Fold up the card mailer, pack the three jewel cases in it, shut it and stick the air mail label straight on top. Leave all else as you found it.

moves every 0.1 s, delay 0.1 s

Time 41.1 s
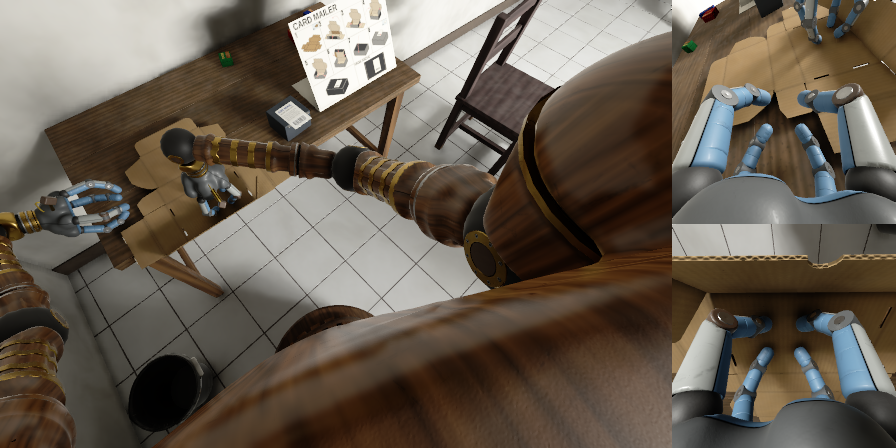C565 R401704364492599509401491512054t500463678i537500678m500537678r463500678e509638346 L330693354569546555572464440060t500540679i540500679m500460679r461500679e362634253

R504506497511500509500
R503506498511500509500
R503506498510500509500m500501501r499500501
R503506498510500508500i501500501 L503499501
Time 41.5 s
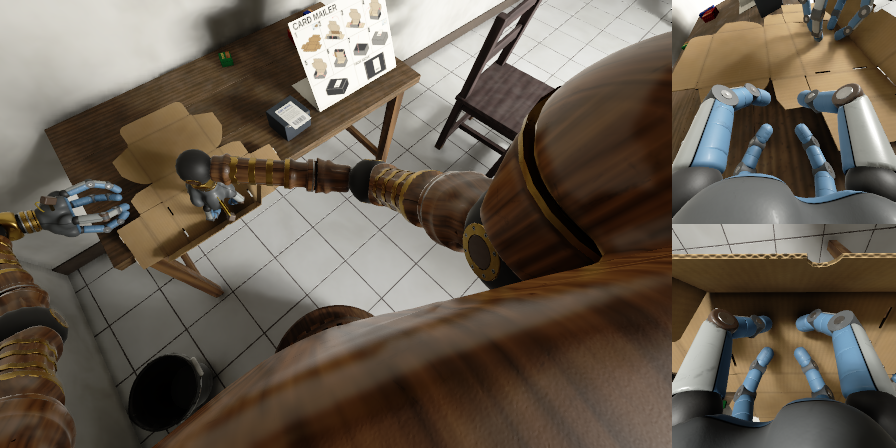C565 R401704364479594526403476509054t500463679i537500679m500537678r463500678e519645342 L330692354569546555572464440060t500540679i540500679m500460679r461500679e362634253

R502506499506500505500 L512499509
L522499516501501499500
Ri502499501m500501501 L526500519502501498500
Rt500498501 L526500520502501498500
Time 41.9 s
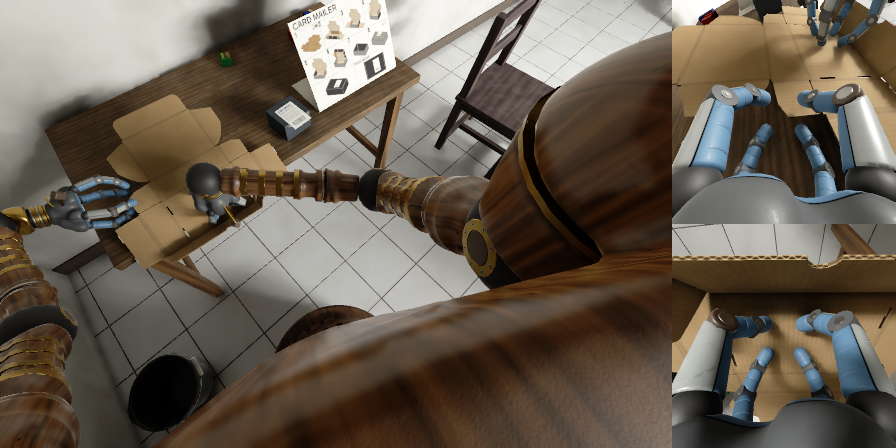C565 R401704363473591533405469507054t500463679i537500679m500537679r463500679e524650339 L336692359570545555571464439060t500540679i540500679m500460679r461500679e364636255

L524500517501500497500
L521500515502500497500
L519499513502500497500
Rm500502501 L519499514502499497500
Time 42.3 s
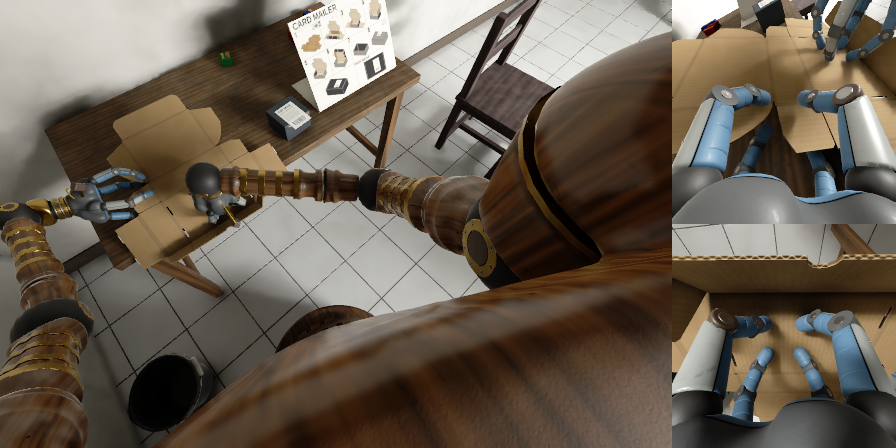C565 R401704363473591533405470507054t500463679i537500679m500537679r463500679e524650339 L345693366572541556569462438060t500540679i540500679m500460679r461500679e368639258

L519500514502499497500
Rt500498501i503499501 L518500512502499497500
L511499507
L504499502501500499500
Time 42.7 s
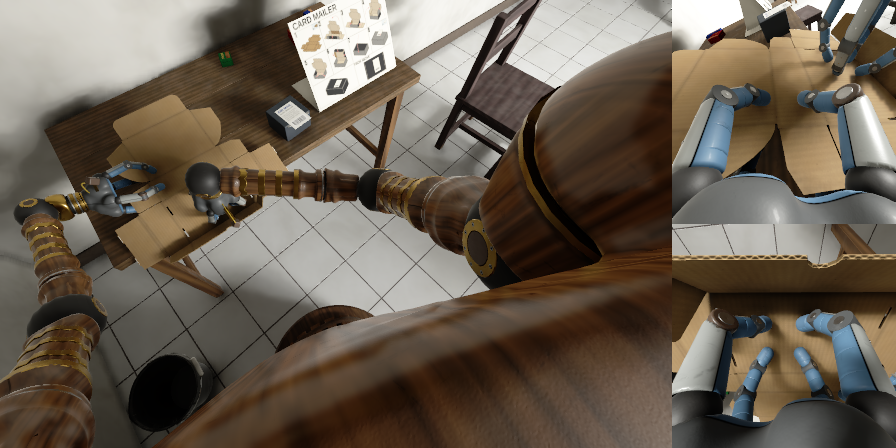C565 R401704363473591533405470507054t500463679i537500679m500537679r463500679e524649339 L353693372574536557568460438060t500540679i540500679m500460679r461500679e372641260

hold
hold
R501505501500500501500t500497501m500503501
Ri503499502r498501501
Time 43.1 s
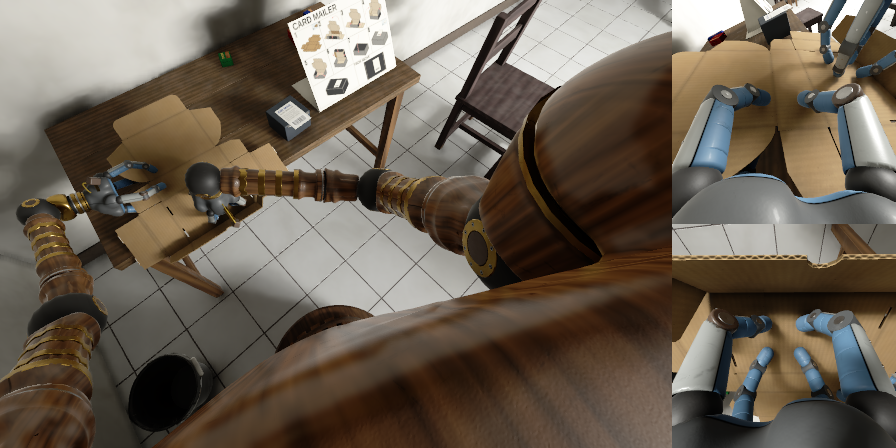C565 R401704363473591533405470507054t500463679i537500679m500537679r463500679e524649339 L353693372574535558567460438060t500540679i540500679m500460679r461500679e373641261

hold
L501499499
hold
Ri504499501
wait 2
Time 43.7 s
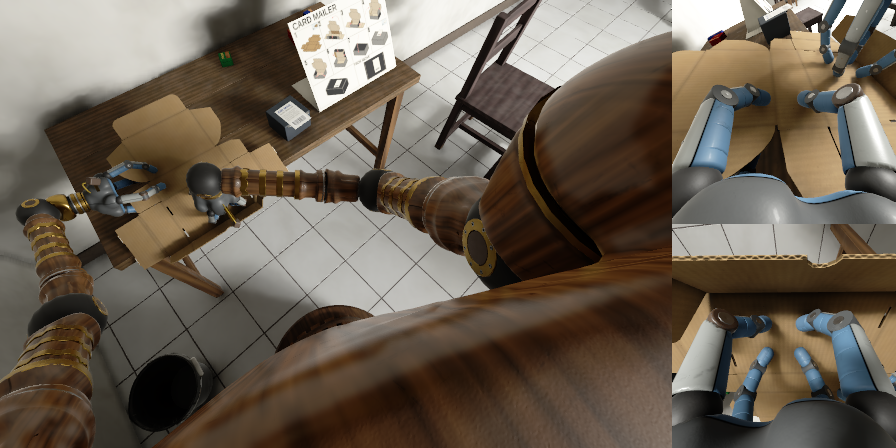C565 R401704363473591533405469507055t500463679i537500679m500537679r463500679e524650338 L353693372574535558567460438060t500540679i540500679m500460679r461500679e373641260

R499506503495500496500t500497502i504499502 L502498499505502504500m500501500r501500500e496498499
R498506504491500492500 L503497498511505508500t500495498i492500497m500509497r508500497
R498507505489500491500 L503498497513504509500t500485494i479500491m500522490r522500491
R498507505489500491500 L505500497512503510500t500482492i474500488m500526487r525500488
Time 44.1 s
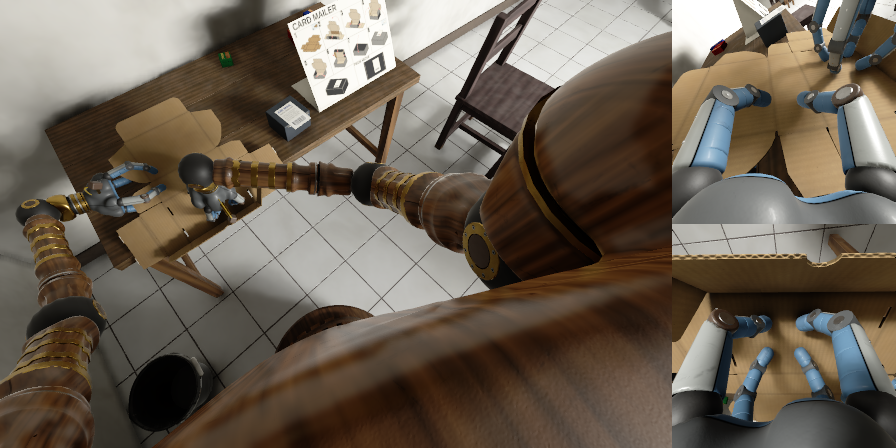C565 R401704364480595525403477510055t500463679i537499679m500537678r463500678e520647341 L353692372574535558567473431053t500537677i536500677m500464678r465500677e372641259

R499507504489500491500t500497501r498501502 L506503497512503510500t500480490i472500485m501530483r528500484
R500508503488500490500t500500499m498504503 L505504497513502510500i482500490m501522488r521501488
R500509503487500490500t500502499i498501499r495503504 L505506496513502510500t500494497i491500495r514501492
R499510502488500490500m495506504 L506506495512504509500t500500501i496498498m503510495r509501495
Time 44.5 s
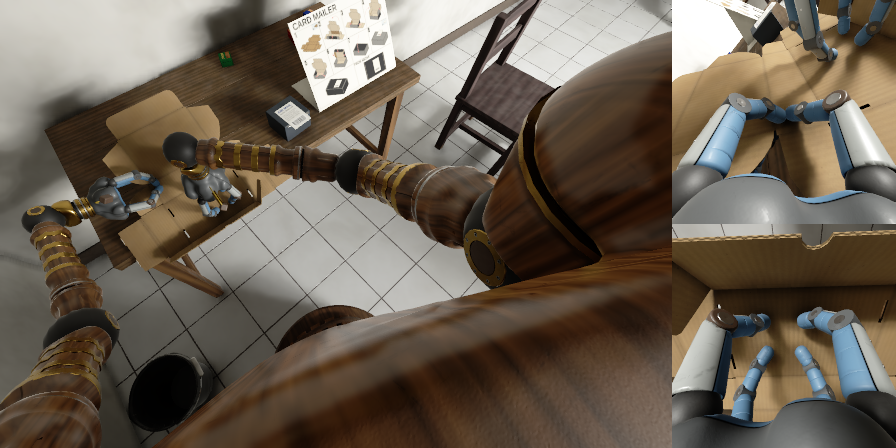C565 R400703365492599509401491512054t500461680i540499681m504534677r466497677e510640345 L355694371570534562567498426010t500515667i511502665m497485667r486499667e376647255

R500511501492500493500i497501498r492505504 L507503496511506509500t500497498i491498495m504514491r513500491
Rm493508505 L508500497510507510500t500497498
R503511499m492510505r491507505 L509498497511507510500t500491496i486499493m504519489r519500489
R503511499m491511505r491507505 L509497496511507510500t500492497m504518490
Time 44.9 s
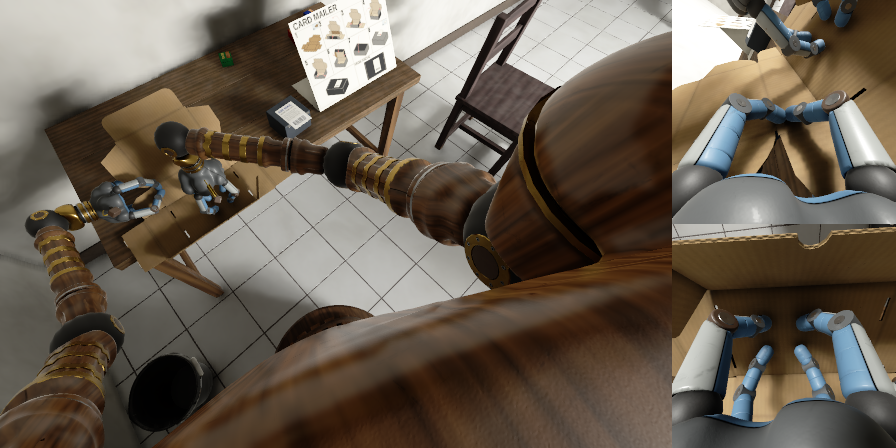C565 R400704365499600502401499513051t500462679i537500679m504533677r466497677e504635347 L356696369571534562559520422008t500515667i510502665m496487667r487500668e378649253

R503512500m491511505r490508505 L508497497510507509500
R502512500m491512504 L509498498510507509500i486497492r520499487
Rm491512504r490508504 L509498498510507509500r520499486
Rr490508504 L509499498510507509500
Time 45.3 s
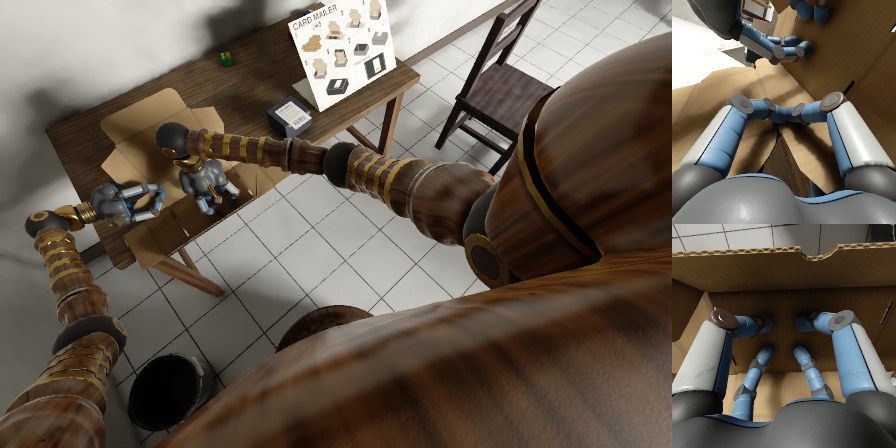C565 R400704365499600502401499513052t500463679i537500678m501535678r465498679e504635347 L358695367572534561546542422005t500513669i510502666m496489668r487500669e379650252

Rt500499500m492512504 L509499498510507509500i486498491
Ri501500501r489508504 L510500497510507509500
Rm493512504 L511500496510507509500
Ri501499501 L511500496510507508500
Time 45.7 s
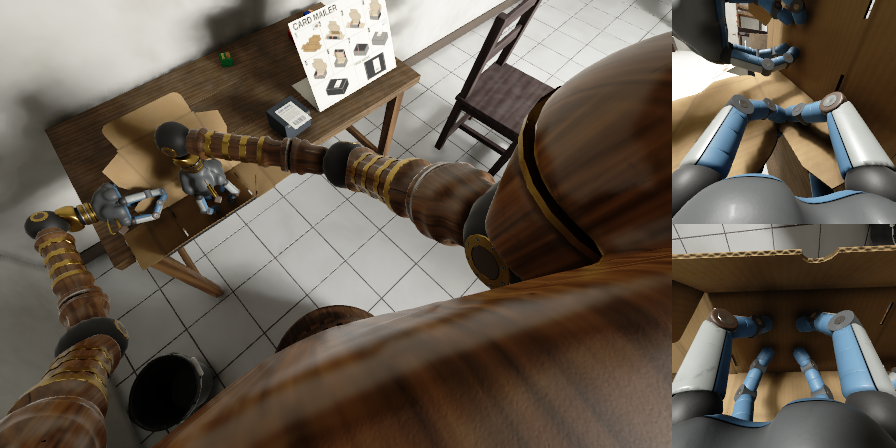C565 R400704365500600501401499513053t500463678i537500678m499536679r464500679e503635347 L360694365573534559532560426005t500514669i509502666m496489668r488501669e380651251

Rr489507503 L510501496510506508500
Rm495512504 L510502496508504507500
Rm496512504r489507503 L510504497500501501500i486499490r518499487
R502512500t500498501 L509507498494499496500m504516489
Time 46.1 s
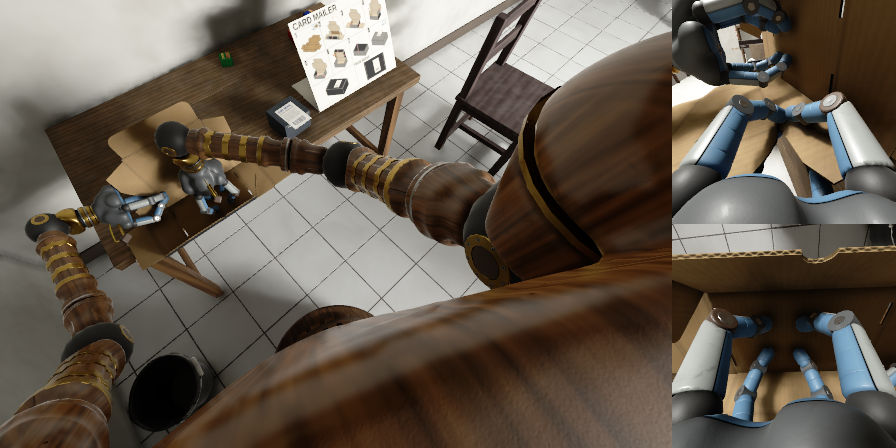C565 R400704365499600501401499513054t500463678i537500678m498537679r463501679e503635347 L361694363574534559520572433005t500514669i509502667m496489668r488501669e381653249

Rm497512504r489505503 L508510499494499496500t500493496
Ri502499502 L507513500i486498491
Rm498512504r490504504 L505513503r517501488
Rr490503504 L503510505
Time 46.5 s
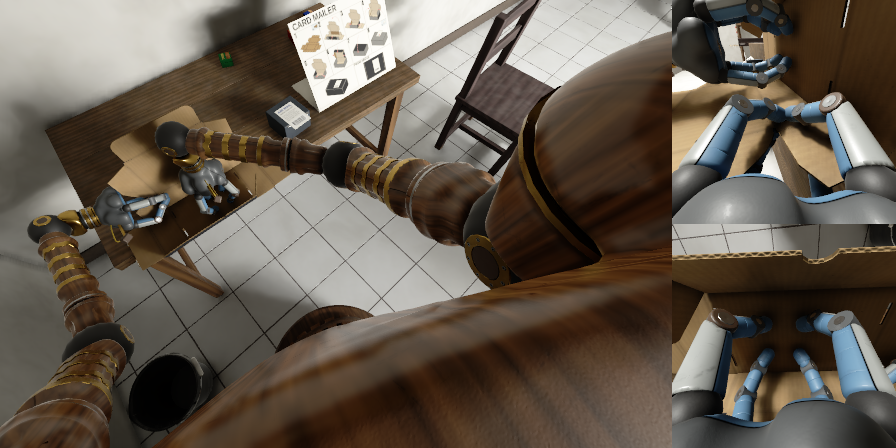C565 R399704365499600501401499513054t500464678i536501678m498537679r462502679e503635347 L361696363574534558524567430006t500513669i510502667m498488668r489498669e381653249

Rt500497502
Rm499511504r491502504
Ri503499502m500511504
Rr491501503
R504510501t500495501i506499501m501513503r489501503
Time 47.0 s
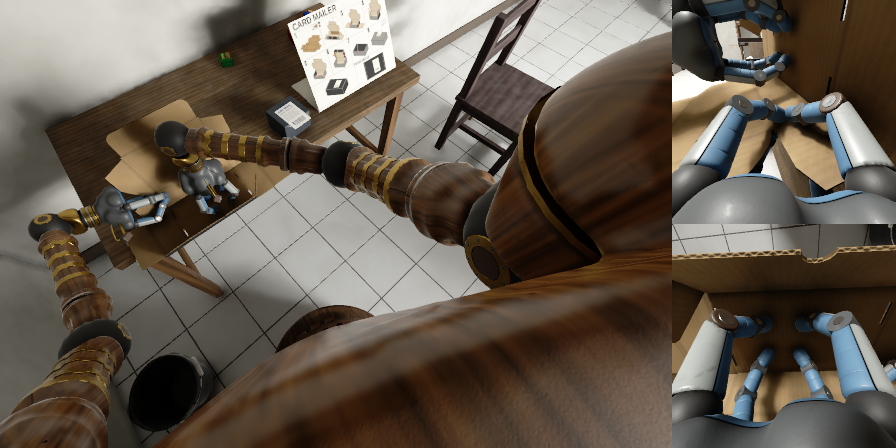C565 R399704365500600501401499513055t500463679i536500679m498538679r462502679e502634347 L361696364574534558524567430006t500513669i510501667m498488668r489499668e380652251

R511493507498499501500t500488501i513499501m501520503r482500502e510499507
R519473513498499502500t500480501i520498501m501527502r474500502e519496514
R522457516498499503500t500488499i513500499m501513498r485498499
R523453516497498503500t500496499i505501499m501499497r499498498
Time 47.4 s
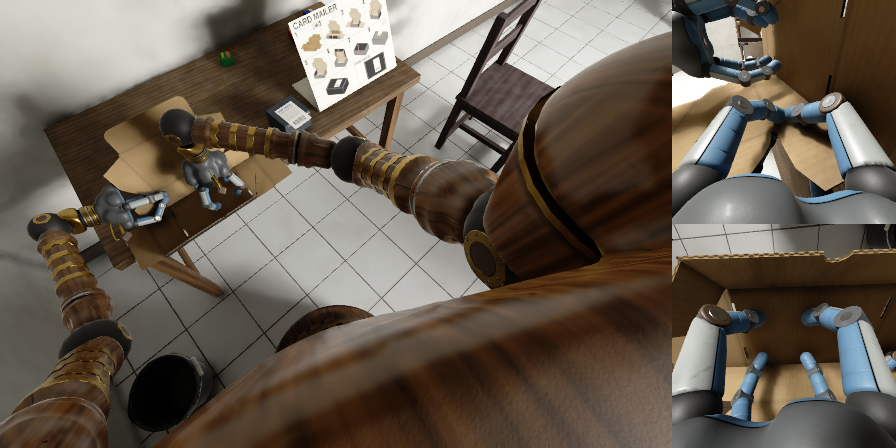C565 R405696368497600499401497512091t500448680i551499680m499559682r443503681e508634349 L361696363574534558524567430006t500513669i510501667m497487669r489499668e381652249

R527460521496498504500t500502499i499501499m501492498r507498498
R532470527495499505500
R537484532493500507500r504499499
R539495537492500508500e536504505
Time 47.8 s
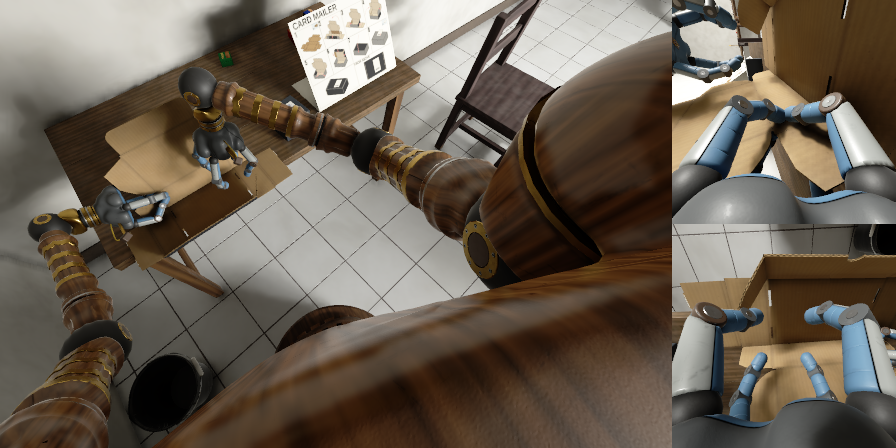C565 R417681378489599493401490510086t500448679i552500679m500553679r447500679e520633354 L361696363574534558524567430006t500513669i510501667m497487669r489499669e381652249

R540501538492500509500e534503504
R540502538492500509500
R537503538492499510500
R531504539492498511500
